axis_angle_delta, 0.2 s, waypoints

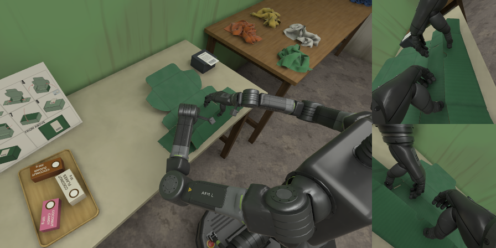R 544 -43 836, 22 9 -97, 90 35 24, 65, tips 14 3 124, 21 83 125, 4 83 125, -12 83 122, -27 85 109. L 541 73 797, 1 0 -100, -61 79 -1, 56, tips 15 -9 124, 20 -81 125, 4 -80 125, -13 -75 122, -28 -76 109. Base. Camera 62 534 1644, 46 -40 -79, -55 -83 10

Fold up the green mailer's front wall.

right position: 0.6 -0.1 -1.8; rotation: 0.30 -0.95 -0.05 1.5; gripper: 5.0; thumb: 0.3 2.6 -0.1; index: 0.0 0.0 0.0; middle: 0.0 0.0 0.0; ring: 0.0 0.0 0.0; little: 0.0 0.0 0.0
left position: -0.3 0.3 -1.9; rotation: 0.42 0.85 -0.32 0.9; gripper: 5.4; thumb: 0.0 -0.1 0.1; index: 0.1 0.2 0.0; middle: 0.0 0.1 0.0; ring: 0.0 0.0 0.0; little: 0.0 0.0 0.0
base: 0.0 0.0 0.0
